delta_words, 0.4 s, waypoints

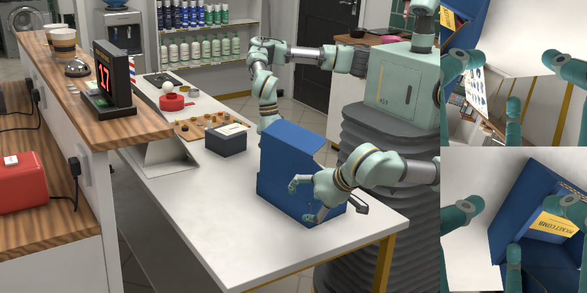R 178 664 1330, 16 96 -24, 54 -29 -79, 68, tips 0 -42 147, 36 21 146, -36 21 146. L 216 613 996, -40 72 57, -5 60 -80, 66, tips 0 41 147, 35 -20 146, -36 -21 146. Base. Camera 1531, 0 42 91, 100 0 0

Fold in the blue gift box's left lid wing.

R right 1 down 8 tipaway 1 open 1t500500500i500500501m499499501 L right 19 down 1 away 7 tipaway 1 close 1t500500500i500500500m500500500 B500500500
